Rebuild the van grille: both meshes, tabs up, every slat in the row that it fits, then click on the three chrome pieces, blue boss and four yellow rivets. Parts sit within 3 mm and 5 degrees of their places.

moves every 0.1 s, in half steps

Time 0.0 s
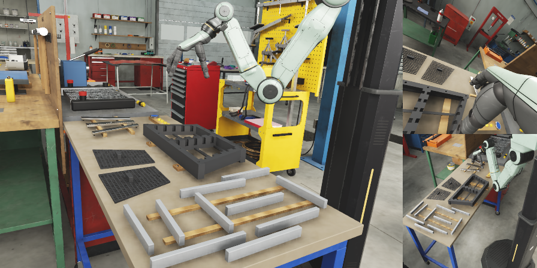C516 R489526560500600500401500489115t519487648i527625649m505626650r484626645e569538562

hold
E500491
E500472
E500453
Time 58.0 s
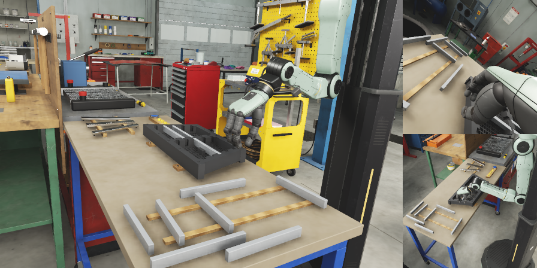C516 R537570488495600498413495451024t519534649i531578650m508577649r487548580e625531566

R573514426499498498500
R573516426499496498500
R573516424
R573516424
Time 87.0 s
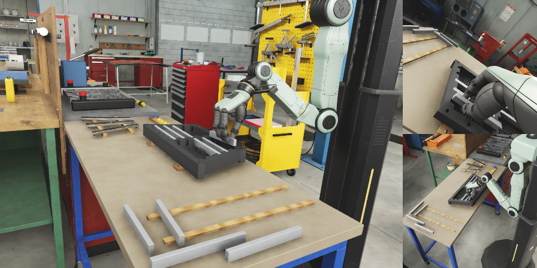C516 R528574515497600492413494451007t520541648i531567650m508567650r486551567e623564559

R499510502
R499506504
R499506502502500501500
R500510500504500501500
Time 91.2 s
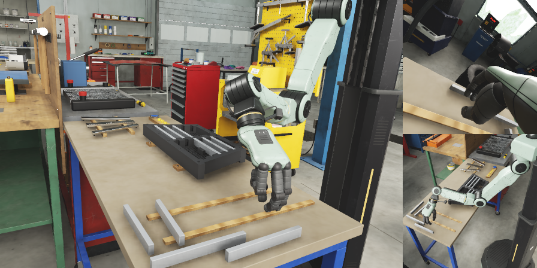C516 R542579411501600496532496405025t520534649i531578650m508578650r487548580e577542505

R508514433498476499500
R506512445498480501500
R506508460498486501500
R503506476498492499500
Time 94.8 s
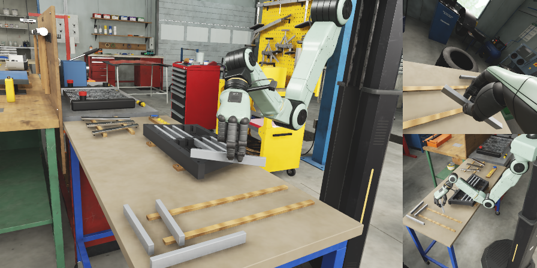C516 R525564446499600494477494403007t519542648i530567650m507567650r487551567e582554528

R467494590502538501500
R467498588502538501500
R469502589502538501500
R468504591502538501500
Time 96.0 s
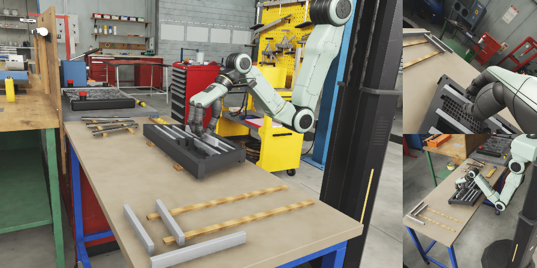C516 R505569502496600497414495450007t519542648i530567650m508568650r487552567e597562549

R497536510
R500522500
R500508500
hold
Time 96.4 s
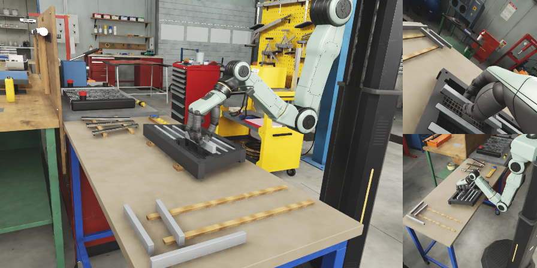C516 R505574503496600497413495452007t519542648i530567650m508568650r487552567e600563550

R500500500
hold
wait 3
R498498499498500499500
R494496500495500494500
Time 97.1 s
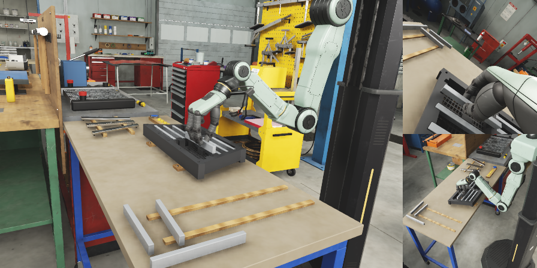C516 R505574503496600497413495452007t519542648i530567650m508568650r487552567e600563550

R492498500495502494500
R494504498497502497500
R500510500
R502510501
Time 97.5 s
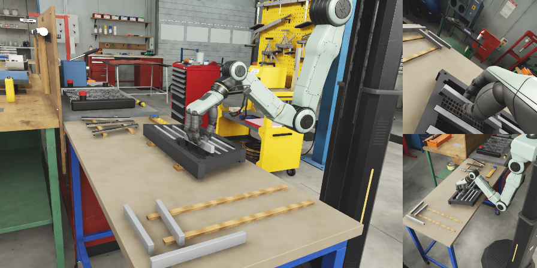C516 R504575503499600494412496453007t519542648i530567650m508568650r487552567e598563550

R499506502
R498504501502500501500
R500508500504500501500
R501510498505498504500
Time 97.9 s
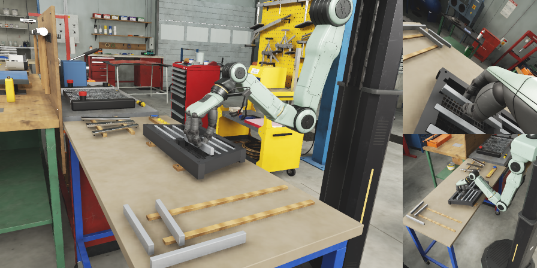C516 R504576503498600496412496452007t519542648i530567650m508568650r487552567e599563550

R502510499507498504500
R502510499
R500512500
R500512500
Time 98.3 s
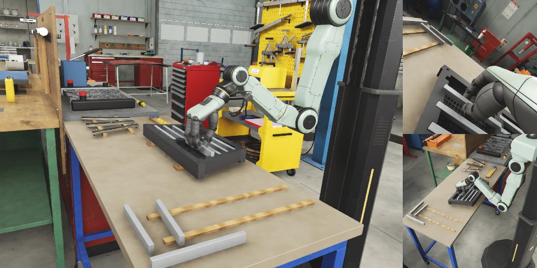C516 R504579503496600499413496452007t519542648i530567650m508568650r487552567e601563550

R500512500
R500510500
hold
R500502500
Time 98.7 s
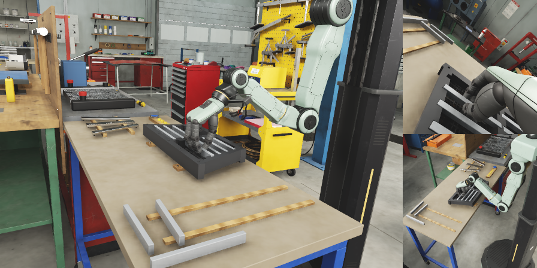C516 R504581503496600499413496452007t519542648i530567650m508568650r487552567e601563551

hold
hold
R500498500t501514496i499493498m500494497
R500496500t500505499i500498499m500498499
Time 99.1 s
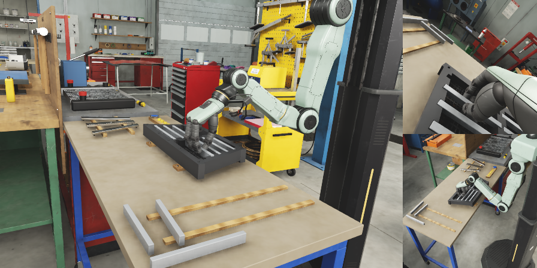C516 R504581503496600499413496452007t519542648i531568650m508568650r487552567e602563551

Rt500499500i500501500m500501500
hold
Rt500499500m500501500
R500498500i500501500
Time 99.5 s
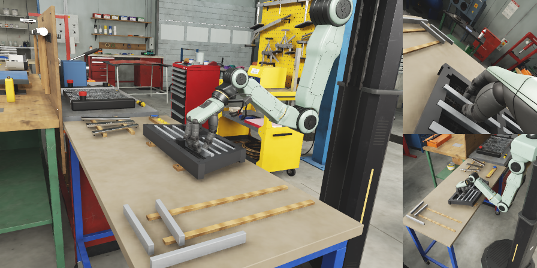C516 R504581503496600499413496452011t519539649i531569650m508570651r487552567e601563551

R500486500t500497500i500503500m500503500
R501470498t500493500i500509500m500508500r500498503
R498454491500502500500r500497507
R499446477t500497500i500505500r500497509
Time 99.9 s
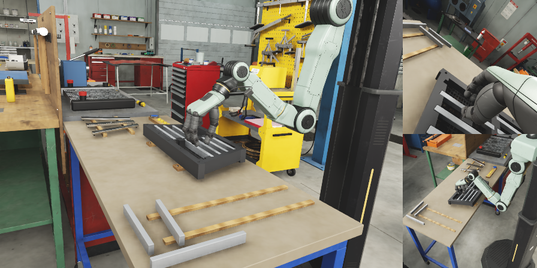C516 R504573501496600499412496452025t519533649i531577650m508577651r487549572e598563549

R495460442t500501500m500502499r500499507
R489484411r500500505
R488496396500502500500r500500503
R488498394r500500502
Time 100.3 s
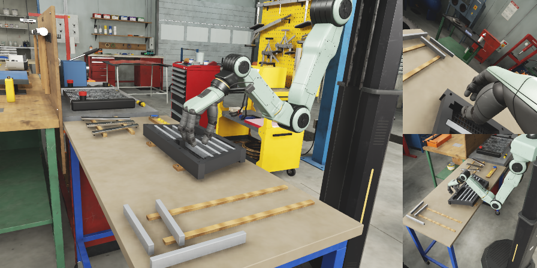C516 R502569482496600499412496453024t519535649i531578650m508578650r487549579e590560541

R488500394
R488500394498502501500r500500501
R489502397
R488504396
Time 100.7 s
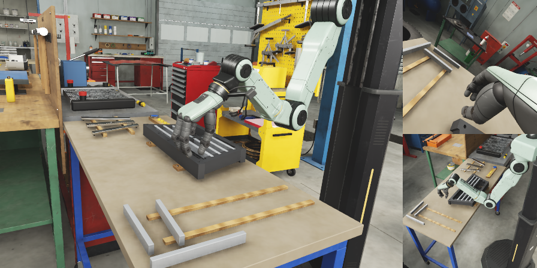C516 R499569458496600499411496454024t519535649i531578650m508578650r487549580e583555529

R488508396499502502500
R488510396
R489514397498502501500
R489516397
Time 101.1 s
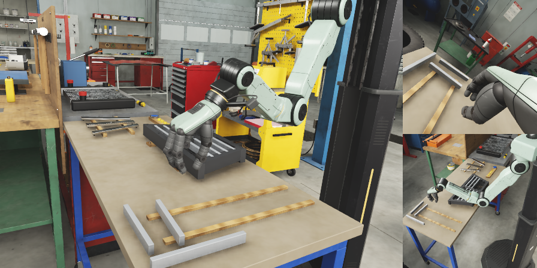C516 R496571438496600499410496456024t519535649i531578650m508578650r487549580e577547515

R487516398498502501500
R486516400
R488516407
R491516414498502501500
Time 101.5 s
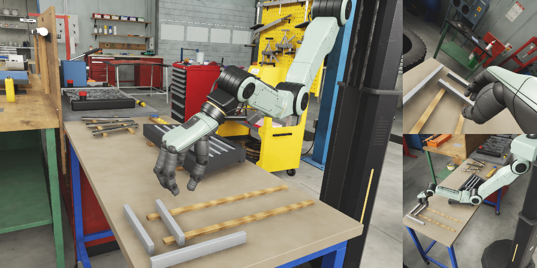C516 R494575415496600499410496456024t519535649i531578650m508578650r487549580e572536500

R490516422
R489516432
R490516443
R494516458
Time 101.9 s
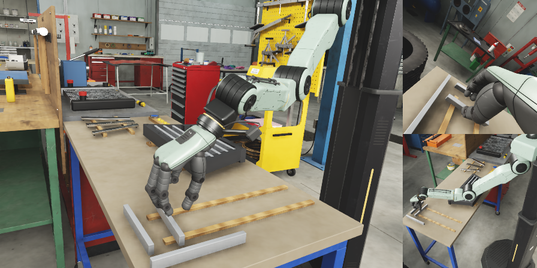C516 R492579398496600499410496457024t519535649i531578650m508578650r487549580e568522488

R497514476498502501500
R497510491
R498504499498500501500
hold
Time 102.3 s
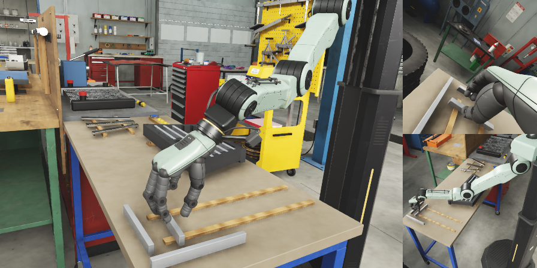C516 R492581396495600498409495458024t519535649i531578650m508578650r487549580e568518485

hold
hold
R499524502t500501500i500498500
R501544502500498500500t500504500i500495500m500496500
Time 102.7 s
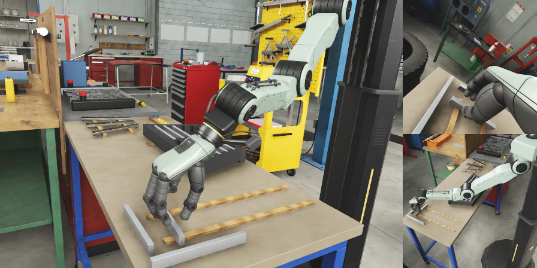C516 R492584396495600498410495458023t519535649i531577650m508578650r487549580e567518486

R501538502t500505500i500494500
R498518499500500500500t500505500i500494500m500495500
R498506499t500505500i500494500m500495500
Rt500504500i500494500m500495500
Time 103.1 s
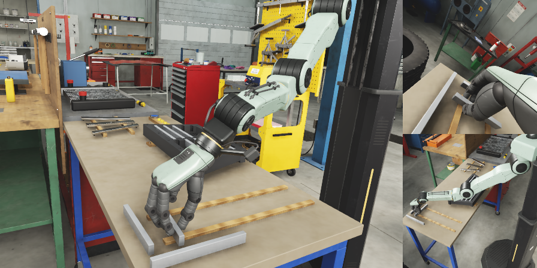C516 R491588396495600498410495457011t519541649i531570651m508571650r487549580e567517485

Rt501500500i500498499m500495500
Rt500499500m500498500
Rt501509497i499495498m500498498r500500499
Rt502517495i499492498m499496497r500500496
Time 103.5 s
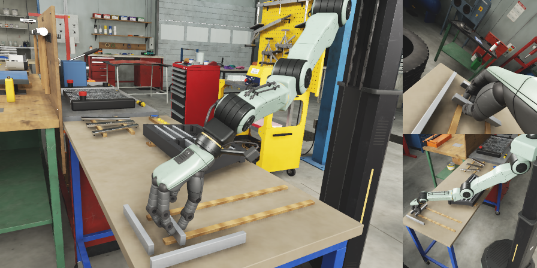C516 R491588396495600498410495457009t519541649i531568650m508570649r487549579e567517485

R502494501t502522493i498489497m499493496
R500484500t502520494m499492497r500500496
R499466502r500500497
R500454508r500500497
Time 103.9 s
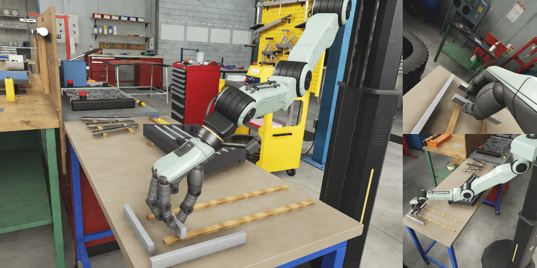C516 R491583397495600498410495457007t519543649i531567650m508570650r487549574e567519486

R502462528m500491496r500500497
R505476547r500501497
R507484554
R506484562r500501497
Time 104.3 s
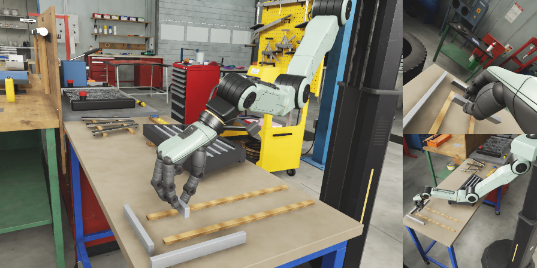C516 R493577407495600497410494457007t519543649i531567650m509570650r487550571e570529494

R507486575502498499500
R508486586
R507486594500498500500r500501498
R508486598
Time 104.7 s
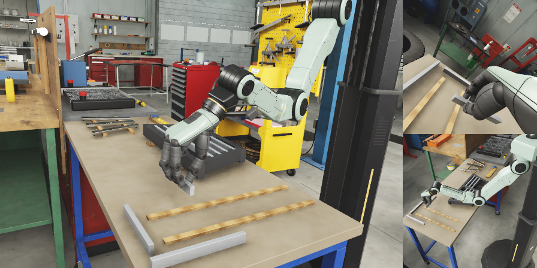C516 R494574426495600497410494456007t519543649i531567650m509570650r487550568e575542507

R509486601
R509486603
R509486603502498499500
R509486603
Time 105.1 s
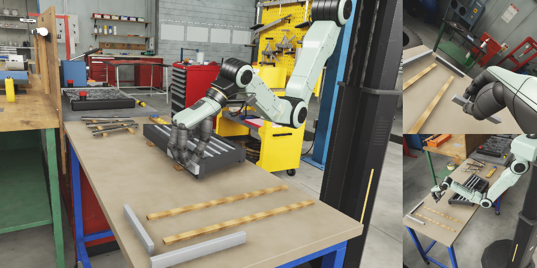C516 R497570449495600497411494455007t519543649i531567650m509570650r487551567e580551521

R509488603
R509490601
R509494601502498499500
R509498603t504519493r500501500
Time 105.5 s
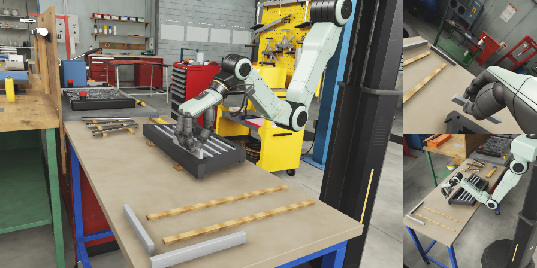C516 R499568471495600497411494454007t519543649i531567650m509570650r487551567e585557533

R506500604
R507502602
R509502603
R509502603501498498500
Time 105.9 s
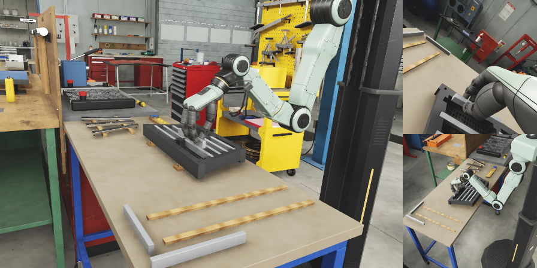C516 R501568494495600497411494454007t519543648i531567650m509570650r487552567e592561544

R509502603
R509504603
R509504601
R509504601502498501500
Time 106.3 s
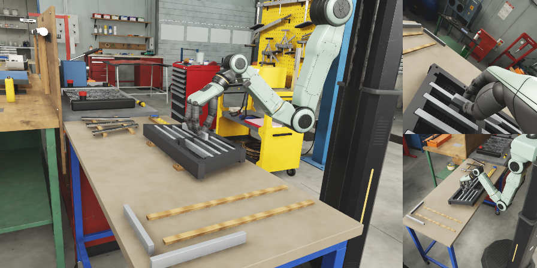C516 R503569517495600497412494453007t519543648i531567650m509570650r487552567e598563552

R509504603
R509504603
R507506600502500499500
R508506597
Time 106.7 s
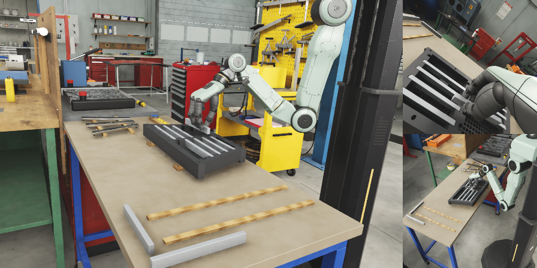C516 R506570539495600497413494452007t519543648i531567650m509570650r487552567e603563556

R508508586
R504510568
R503514545502498499500
R503514526
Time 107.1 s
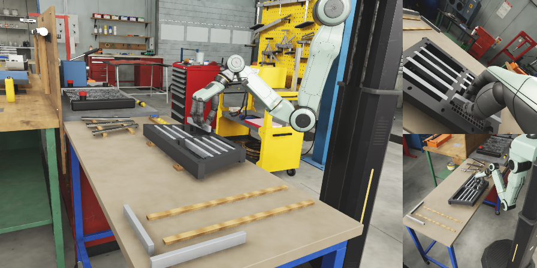C516 R507572552495600497413495451007t519543648i531567650m509570650r487552567e604564559

R501510511
hold
hold
hold
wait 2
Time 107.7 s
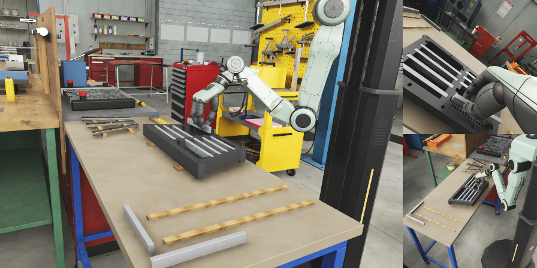C516 R507573553496600498413495451007t519543648i531567650m509570650r487552567e604564559

R500498500496506499500
R499496502487516496500
R499500502487518496500
R499506502
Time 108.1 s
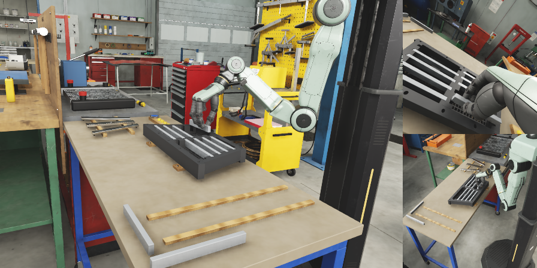C516 R507573553497600491408494460007t519543648i531567650m509570650r487552567e605564559

R500510500498502499500
R500510500
R499506504
R499506504502500501500
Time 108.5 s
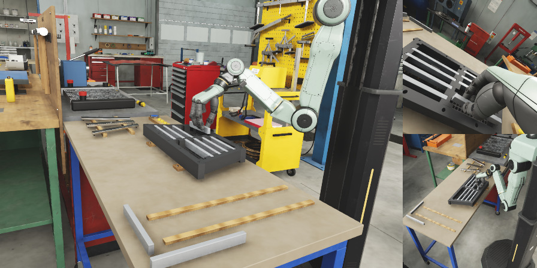C516 R507575554497600491408494460007t519543648i531567650m509570650r487552567e606564559

R500508500506500502500
R501512496508500502500
R501510498505500504500
R501510498505500504500
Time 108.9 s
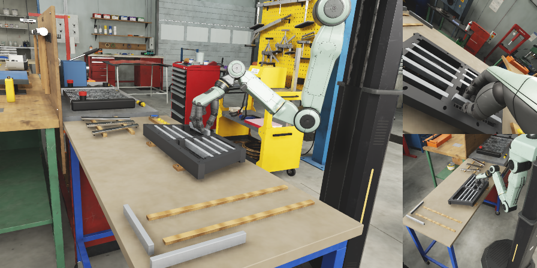C516 R507577554496600495409494460007t519543648i531567650m509570650r487552567e608564558

R501506498
R501502498
hold
hold
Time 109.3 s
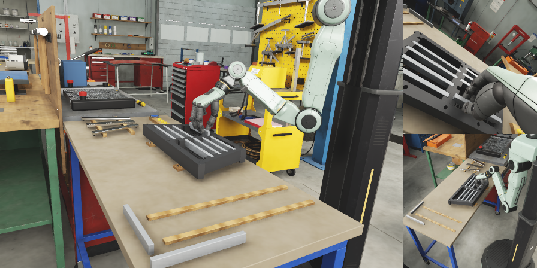C516 R507578553495600496409494460007t519543648i531567650m509570650r487552567e609564557

R500498500t502513496i498493497m499494497
Rt501504499i500498499m500498499
Rt500499500i500501500m500501500
hold
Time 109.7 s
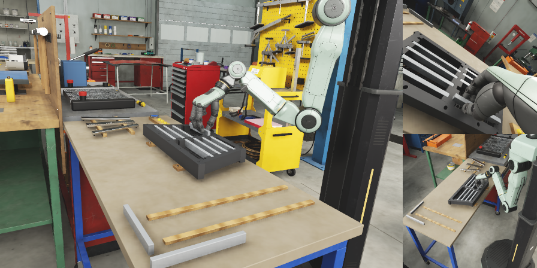C516 R507578553495600496409494460009t519541649i531568650m509570650r487552567e609564557

Ri500501500m500501500
R500498500t500499500i500501500m500501500
R500492500t500497500i500503500m500503500
R500484500t501493500i500509500m500506500r500498504
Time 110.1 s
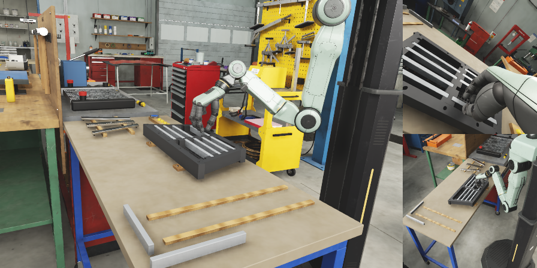C516 R507577553495600496409494460013t519540649i531570650m509572650r487552567e609564558

R500480500r500497507
R500480500t500497500r500497508
R500488500m499501500r500499507
R500496500r500500505
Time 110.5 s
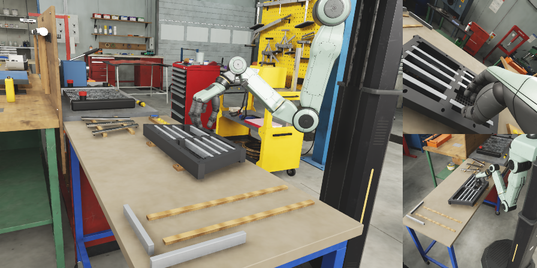C516 R507573553495600496409494460025t519534649i531578651m508578650r487548577e607564558

Ri499499500
Rr500500502
B501500501
B509500506
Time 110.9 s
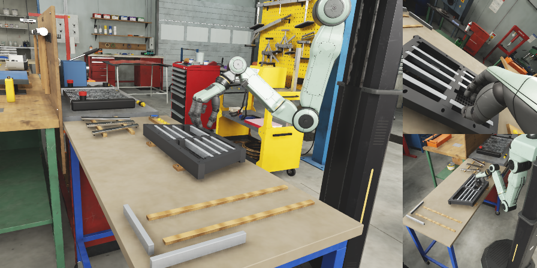C516 R507573553495600496409494460024t519534649i530577651m508578650r487548579e606564558

B522500515
B535501524
R490504497 B542501529
B543501528
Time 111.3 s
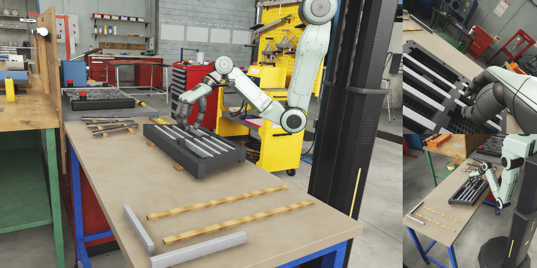C516 R491573541495600496412494453024t519534649i530577650m508578650r487548580e593564554

B536501524
B523500516
hold
R507496503
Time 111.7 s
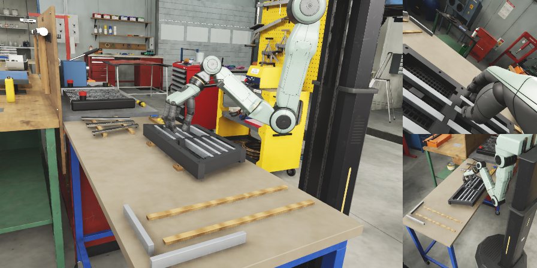C516 R484573534496600496414494450024t519534649i530577651m508578650r487548580e582564551

hold
hold
hold
hold
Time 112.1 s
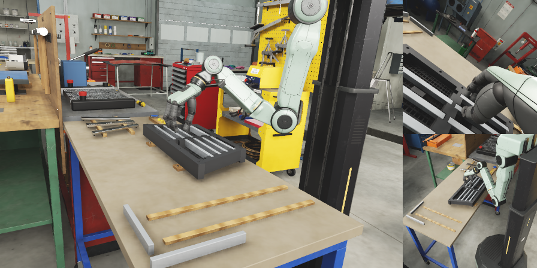C516 R484573535496600496414494450024t519534649i530577651m508578650r487548580e583564551

hold
hold
hold
hold
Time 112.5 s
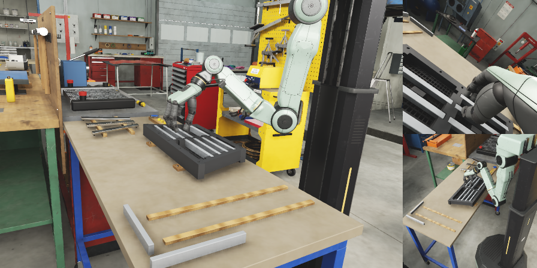C516 R485573535495600496414494450024t519534649i530577651m508578650r487548580e583564551

R497500486
R498498469
R498498449
R497498431
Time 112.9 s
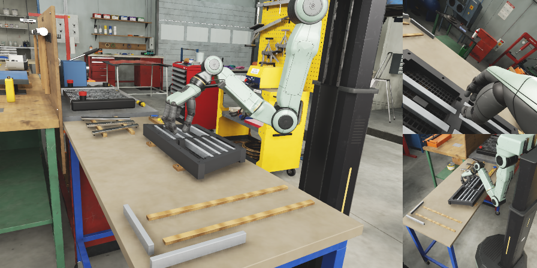C516 R484573526496600496414494450024t519534649i530577651m508578650r487548580e582564550

R494498413
R493498399
R494498393
R494498393
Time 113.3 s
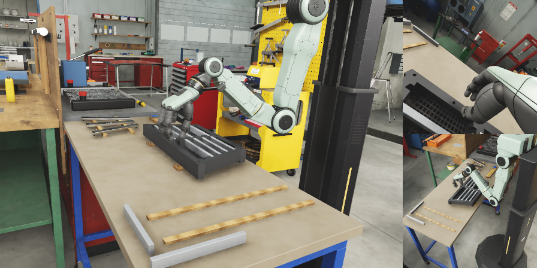C516 R483572507496600496414495450024t519534649i530577651m508578650r487548580e579563547

R493500395500500500500
R493500395
R494502393
R493504395
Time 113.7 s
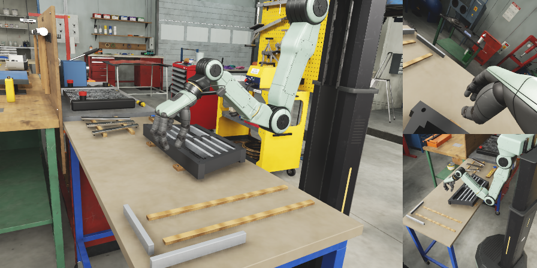C516 R481573483496600497413495450024t519534649i530577651m508578650r487548580e571562539

R493506395
R493508395
R493508395
R493510395499502502500
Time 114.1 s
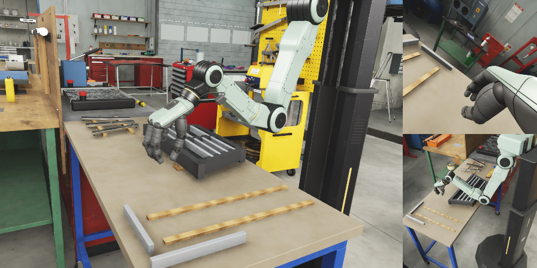C516 R479575457496600497413495450024t519534649i530577651m508578650r487548580e565558528

R493510395
R492510397
R491512396
R491514396
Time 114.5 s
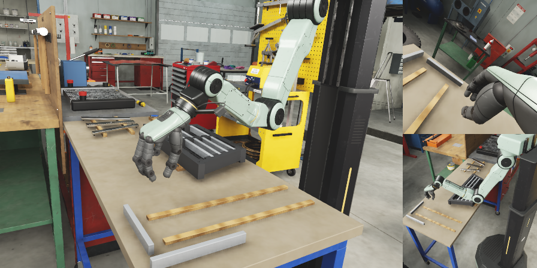C516 R478577433496600498413495451024t519534649i530577651m508578650r487548580e559552515

R493514395
R492512397
R492512398
R493514401
